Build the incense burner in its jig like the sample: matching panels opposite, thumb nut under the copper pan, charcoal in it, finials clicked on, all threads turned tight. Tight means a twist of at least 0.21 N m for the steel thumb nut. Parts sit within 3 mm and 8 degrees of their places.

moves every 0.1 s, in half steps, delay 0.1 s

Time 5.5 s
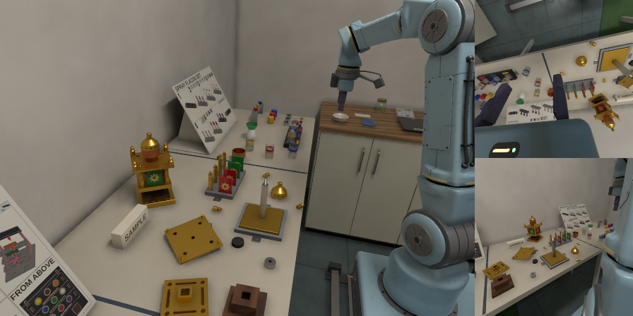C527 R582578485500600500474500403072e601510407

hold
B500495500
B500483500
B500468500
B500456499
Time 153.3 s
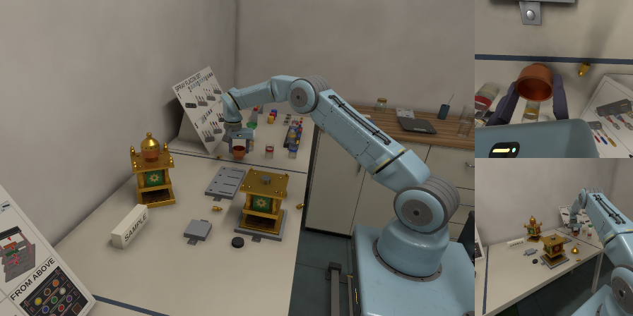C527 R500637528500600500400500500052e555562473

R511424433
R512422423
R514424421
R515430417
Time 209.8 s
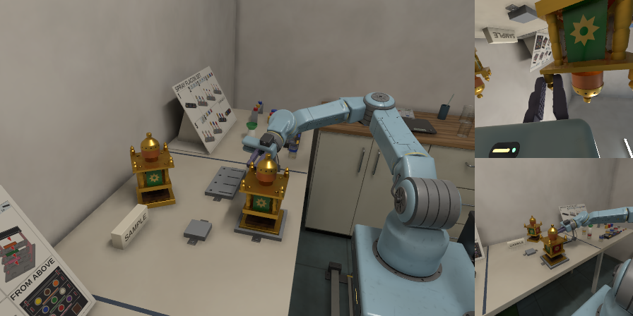C527 R516611448452533419586502449013e621584506

R500512498e494492497
hold
hold
R500510498
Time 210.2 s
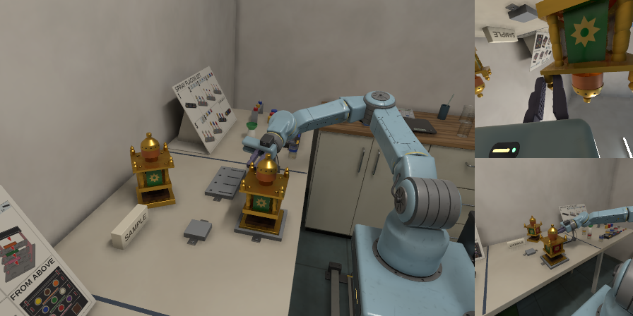C527 R516611448451532419586503449013e620583506

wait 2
R500504498
R500500498503498496510e497482496
R500500498500500498508e497482496
R500500500500500500500e498492498
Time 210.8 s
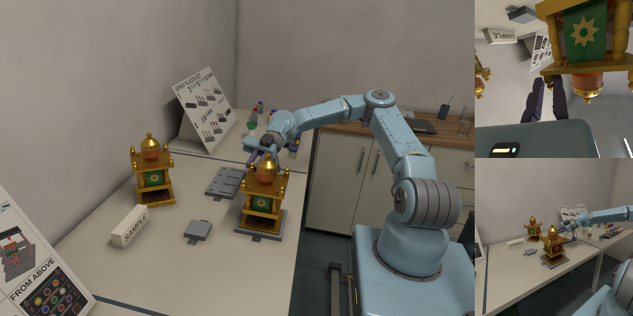C527 R516611448452533419586502450020e620581505

hold
hold
hold
R502496500
R503492504
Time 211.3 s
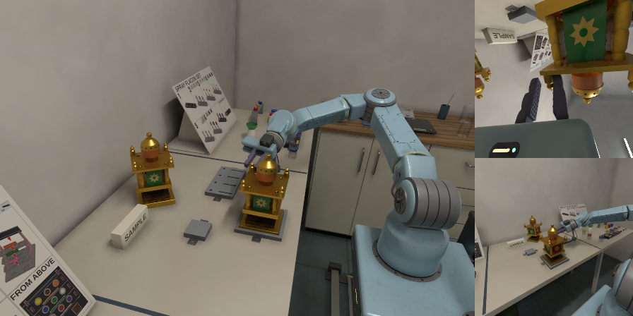C527 R516611448452533419586502450021e620580505

R511482511
R514472520500500500508
R515462526
R514456532500500500524
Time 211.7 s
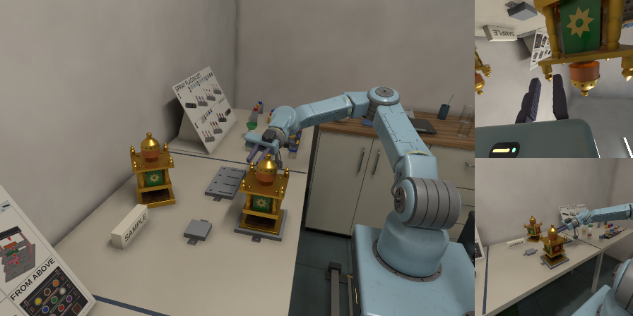C527 R518607450452533419586502450021e623578504

R510454534
R504456535500500500523
R500460532
R500466528
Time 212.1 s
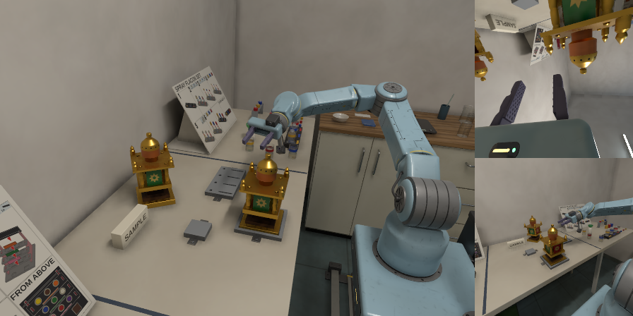C527 R520597457452533419586502449052e627574503

R499474520
R498484512
R499492506
hold
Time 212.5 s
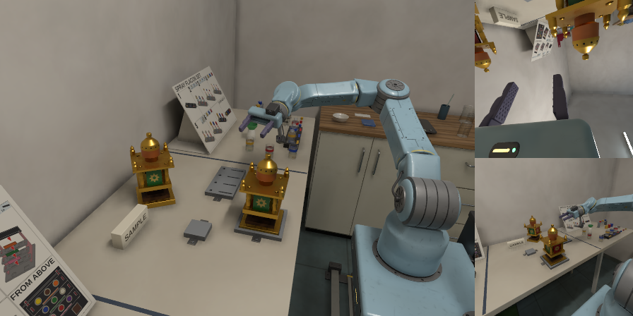C527 R520591462452533419586502449060e627572502

hold
hold
hold
hold
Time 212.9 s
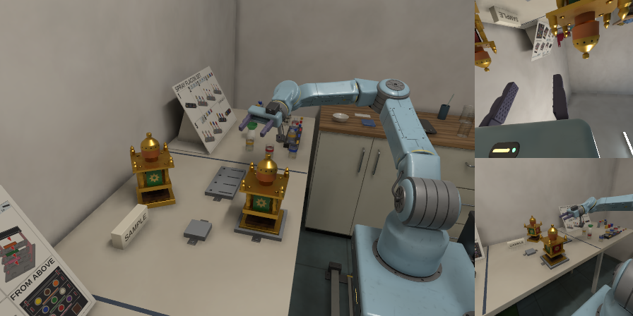C527 R520591462452533419586502449060e627572502

hold
hold
hold
hold
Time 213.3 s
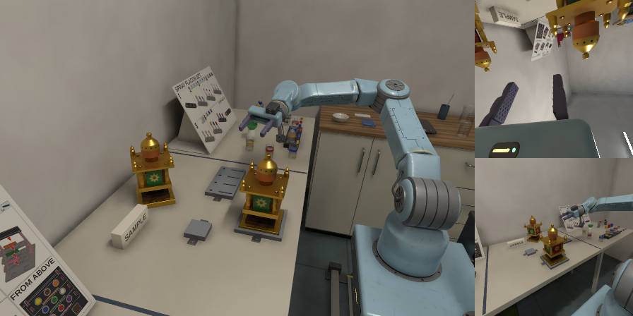C527 R520591462452533419586502449060e627572502

done
